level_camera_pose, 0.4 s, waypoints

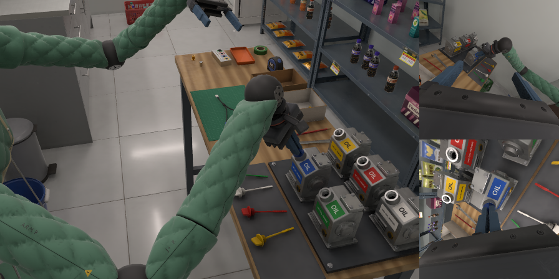R 224 634 772, 49 86 12, -55 41 -73, 4. L 36 412 1059, 46 30 -83, -77 -33 -54, 110. Camera 1630, 0 62 79, 100 0 0
R556659443549586512445541427004 L509603515546530417423467446110

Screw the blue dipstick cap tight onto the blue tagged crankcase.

R556659443549586512444542428018
